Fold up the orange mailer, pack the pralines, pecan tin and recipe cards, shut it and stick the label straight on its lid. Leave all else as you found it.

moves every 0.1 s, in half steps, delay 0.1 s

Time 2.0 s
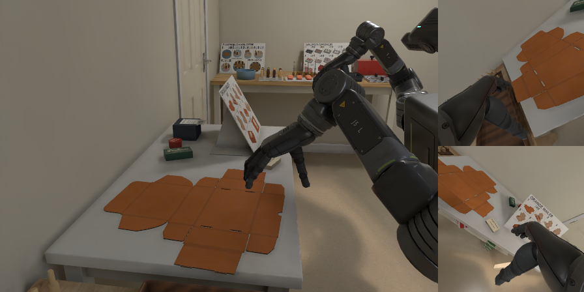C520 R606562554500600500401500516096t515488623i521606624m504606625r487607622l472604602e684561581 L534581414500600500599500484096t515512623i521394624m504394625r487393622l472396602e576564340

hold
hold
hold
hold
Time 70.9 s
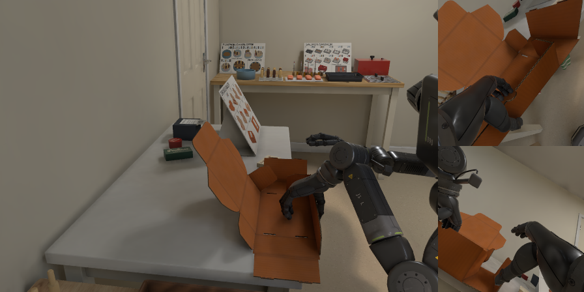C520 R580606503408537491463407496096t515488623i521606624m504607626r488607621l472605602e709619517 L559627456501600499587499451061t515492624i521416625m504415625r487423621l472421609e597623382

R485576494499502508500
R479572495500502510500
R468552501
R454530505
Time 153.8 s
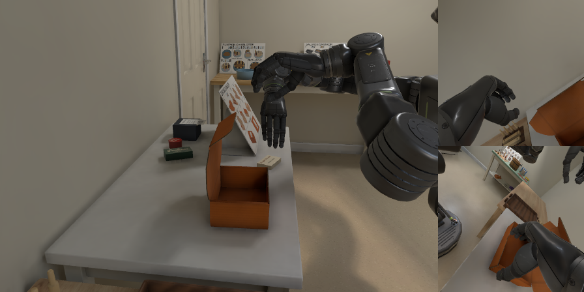C520 R551584499499600493491493401088t515495624i521598626m504598626r488599622l473598605e612552571 L528539444438577513575563483021t515472624i521435625m504435625r487434622l473433609e567545359

hold
hold
hold
hold
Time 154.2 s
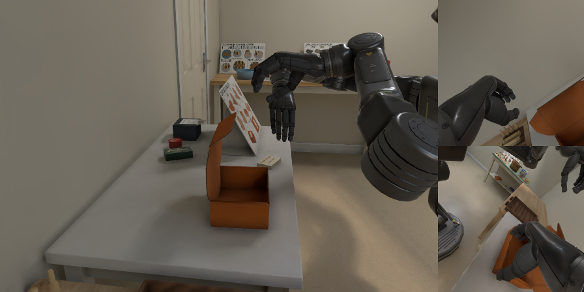C520 R553582499499600493491493401088t515495624i521598626m504598626r488599622l473598605e613552571 L528539444438577513575563483021t515472624i521435625m504435625r487434622l473433609e567545359

R503498495
R502496490496500501500
R499492482488500502500e500500500
R498488474480502501500e502502502
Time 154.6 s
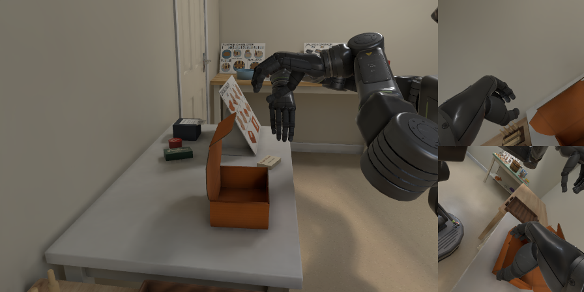C520 R553581498499600491491491401088t515495624i521598626m504598626r488599622l473598605e613552571 L528539444438577513575563483021t515472624i521435625m504435625r487434622l473433609e567545359

R495482466474504502500e502506502
R494478460468504503500e502514502
R491472455462506504500e502516502
R487464453456510503500e505518503
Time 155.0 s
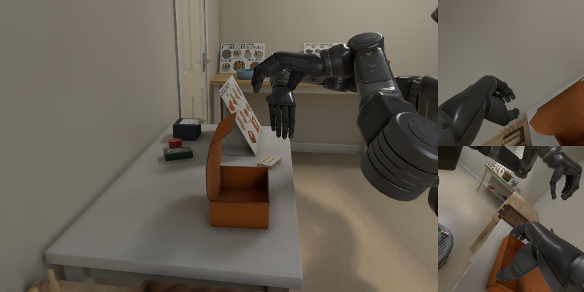C520 R552578491497596474489473404088t515495624i521598626m504598626r488599622l473598605e613554572 L528539444438577513575563483021t515472624i521435625m504435625r487434622l473433609e567545359

R481456454450516501500e507520505
R472450460448520502500e509522505
R463444469445526500500e509522505
R453440481445532500500e509518505
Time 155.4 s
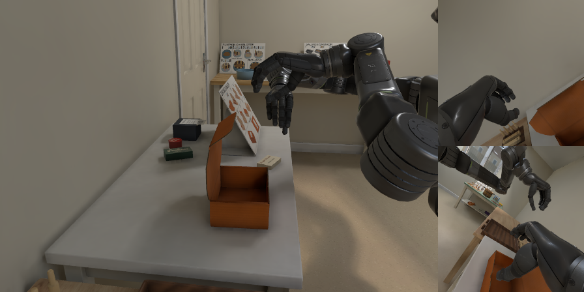C520 R547569481492583445480444419088t515495624i521598626m504598626r488599622l473598605e615557572 L528539444438577513575563483021t515472624i521435625m504435625r487434622l473433609e567544359

R443442496445540498500e513520508
R429444515449548500500e513514508
R420452534457554498500e513508508
R411460556467562497500e513500508
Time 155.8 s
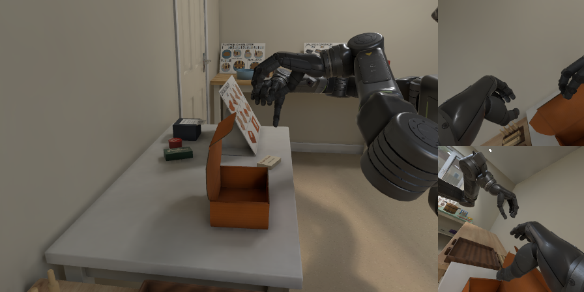C520 R534558481474560424462421451088t515495624i521598626m504598626r488599622l473598605e617559574 L528539444438577513575563483021t515472624i521435625m504435625r487434622l473433609e567545359

R408470576477568497500e516490510
R410476599488572498500e518478511
R415484622500576498500e522468513
R424486643512580496500e520460511
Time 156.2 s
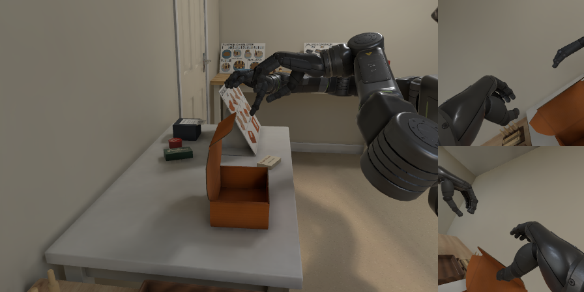C520 R515552498443550435446418484088t515495624i521598626m504598626r488599622l473598605e620556576 L528539444438577513575563483021t515472624i521435625m504435625r487434622l473433609e567545359

R438484663519584493500e520456509
R454482677523586489500
R472474688522586487500
R488472692519584481500
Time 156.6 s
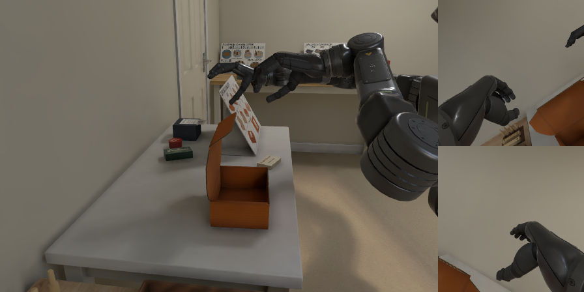C520 R503550531422559479438422507088t515495624i521598626m504598626r488599622l473598605e624548577 L528538444438577513575563483021t515472624i521435625m504435625r487434622l473433609e567545359

R504470686511580478500
R518468675502578475500
R532472659494576475500
R541476637488570473500e484484488
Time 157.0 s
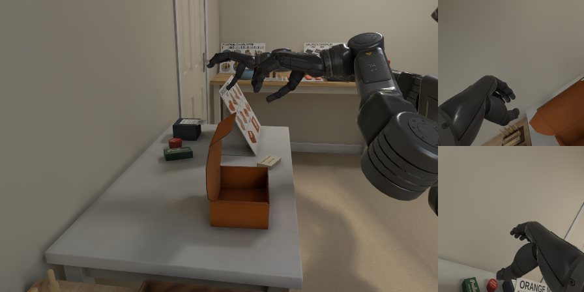C520 R505546568433571521438430536088t515495624i521598626m504598626r488599622l473598605e625542577 L528539444438577513575563483021t515472624i521435625m504435625r487434622l473433609e567545359

R550482616482564472500e478494487
R555494595475558471500e474498486
R558502574472552472500e476496485
R557508554470546472500e473496484
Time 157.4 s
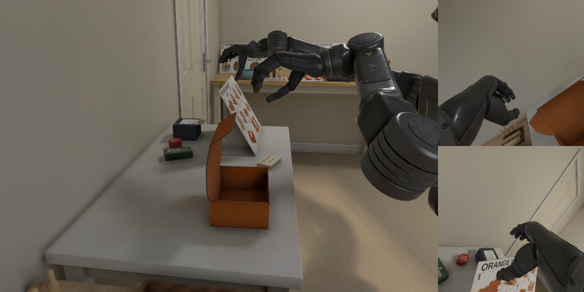C520 R515545590459585532448449568088t515495624i521598626m504598626r488599622l473598605e621541575 L528539444438577513575563483021t515472624i521435625m504435625r487434622l473433609e567545359

R556512536468538473500e471496484
R554518522468532473500e476498485
R550518511470526474500e478496487
R545516501472522476500e480498487
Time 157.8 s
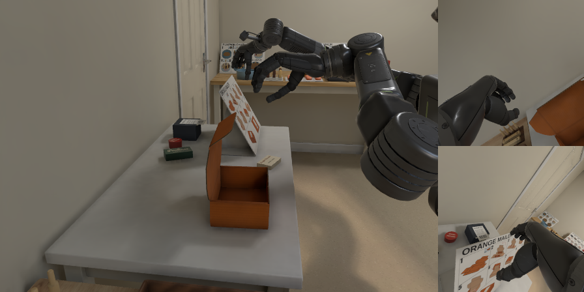C520 R526549596482596520460474588088t515495624i521598626m504598626r488599622l473598605e617541573 L528539444438577513575563483021t515472624i521435625m504435625r487434622l473433609e567545359

R540514496475518480500e482500489
R533510493479514483500e484500490
R527508492484510486500e491498493
R521506493488506490500e491498495
